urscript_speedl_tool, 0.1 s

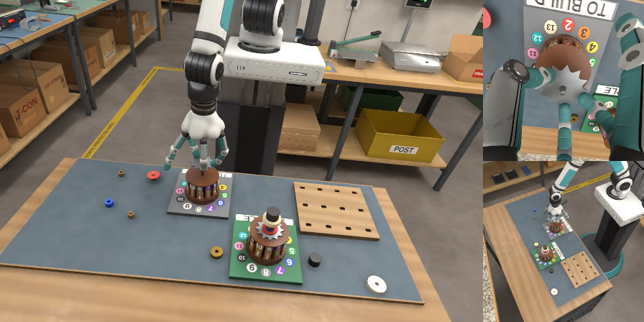R -62 490 641, 0 100 0, 67 0 -74, 42, tips 0 -29 146, 90 -29 145, 15 25 146, -15 25 146, -92 -30 144. Base. Camera 639, 5 60 80, 100 -8 0

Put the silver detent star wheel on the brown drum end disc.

speedl(in_tool([0.003, 0.002, 0.022, 0.00, 0.00, 0.00]), a=5)
rq_move(211)
set_thumb([0.000, 0.000, 0.000])
set_index([0.000, 0.000, 0.000])
set_middle([0.000, 0.000, 0.000])
set_ring([0.000, 0.000, 0.000])
set_little([0.000, 0.000, 0.000])
set_base([0.000, 0.000, 0.00])
